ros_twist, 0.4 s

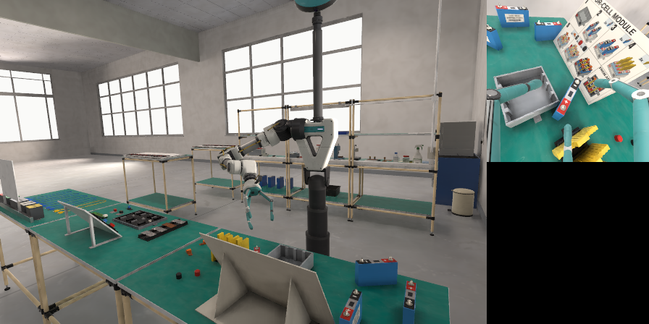R 570 -85 210, 55 48 -68, 58 -81 -10, 109, tips 0 -60 200, 53 31 200, -53 30 200. Base. Camera 1516 473 622, -83 -54 -14, -54 84 -4

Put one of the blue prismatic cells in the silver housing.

twist: {linear: {x: 0.124, y: 0.043, z: -0.117}, angular: {x: -0.15, y: 0.03, z: -0.13}}
gripper: {position: 0.073}
thumb: {thumb_x: 0.000, thumb_y: 0.039, thumb_z: 0.000}
index: {index_x: -0.031, index_y: -0.019, index_z: 0.000}
middle: {middle_x: 0.031, middle_y: -0.019, middle_z: 0.000}
cmd_vel: {linear: {x: 0.000, y: 0.000}, angular: {z: 0.000}}
